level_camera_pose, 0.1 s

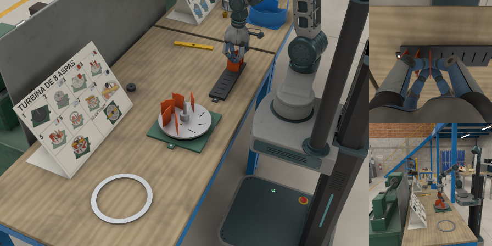R 210 984 1463, 0 100 0, -94 0 -35, 4, tips 0 -12 156, 11 0 157, 0 11 157, -12 0 156. Base. Camera 1070, 0 68 73, 100 1 0
R552746616500600500406500465004t500500500i500500500m500500500r500500500 B500500500

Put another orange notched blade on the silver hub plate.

R552737615500600500406500465000t500513492i479500486m500480487r520500488
